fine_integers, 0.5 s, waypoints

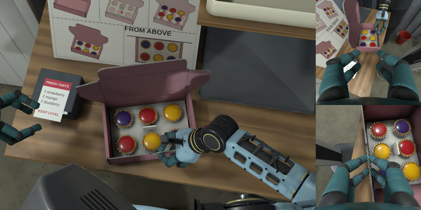R 314 -128 57, 4 53 -85, 100 -7 0, 0, tips 18 -7 130, 19 6 130, -19 10 131, -19 -4 130. L 374 179 254, 6 -77 -64, -100 -8 0, 36, tips 19 26 131, 19 -26 131, -19 -26 131, -19 26 131. Base. Camera 33 -100 1255, 33 -1 -94, -8 -100 -2
31390,-12780,5727,-19805,-18426,-5732,0,1842,-694,13020,1857,639,13008,-1857,976,13063,-1857,-365,12991,37397,17941,25354,17763,-16433,8341,3555,1857,2589,13108,1857,-2586,13101,-1857,-2597,13119,-1857,2599,13114,0,0,0

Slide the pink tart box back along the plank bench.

28593,-20335,5734,-21276,-17086,-6169,49,1855,815,12286,1857,-1297,11894,-1857,-1372,11801,-1857,1543,11822,37403,17916,25355,17776,-16443,8334,3588,1857,2595,13112,1857,-2590,13097,-1857,-2600,13114,-1857,2559,13113,3,0,0
